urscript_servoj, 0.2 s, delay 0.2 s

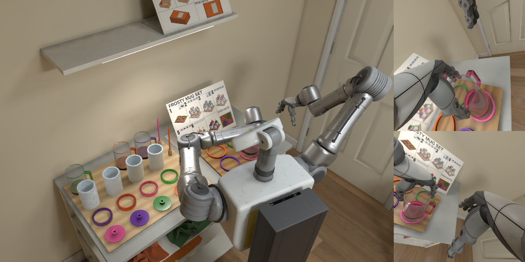R joints -3 145 -31 131 45 -3 89, 489 -465 269, 0 0 -100, 100 0 0, 104, tips 9 -10 133, 25 112 135, 7 113 135, -11 113 131. L joints 81 -1 -70 88 41 -81 71, 545 -310 172, 1 -2 -100, -84 54 -2, 83, tips 11 -2 134, 26 -101 136, 7 -101 135, -11 -46 60. Torso joints 695. Base. Camera -547 536 1320, 69 -33 -64, -42 -91 1
servoj([-0.0530, 2.5393, -0.5441, 2.2940, 0.7830, -0.0456, 1.5593]) # right
rq_move(0) # right
set_thumb([0.009, -0.010, 0.133]) # right
set_index([0.025, 0.112, 0.135]) # right
set_middle([0.007, 0.113, 0.135]) # right
set_ring([-0.011, 0.113, 0.131]) # right
servoj([1.4200, -0.0160, -1.2276, 1.5406, 0.7092, -1.4130, 1.2427]) # left
rq_move(52) # left
set_thumb([0.011, -0.002, 0.134]) # left
set_index([0.026, -0.101, 0.136]) # left
set_middle([0.007, -0.101, 0.135]) # left
set_ring([-0.011, -0.046, 0.060]) # left
set_torso([0.695])
set_base([0.000, 0.000, 0.0000])

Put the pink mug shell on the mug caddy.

servoj([1.3767, -0.0229, -1.2623, 1.5287, 0.6654, -1.3821, 1.2533]) # left
rq_move(88) # left
set_thumb([0.010, -0.028, 0.133]) # left
set_index([0.025, -0.088, 0.137]) # left
set_middle([0.007, -0.088, 0.134]) # left
set_base([0.000, 0.000, -0.0002])
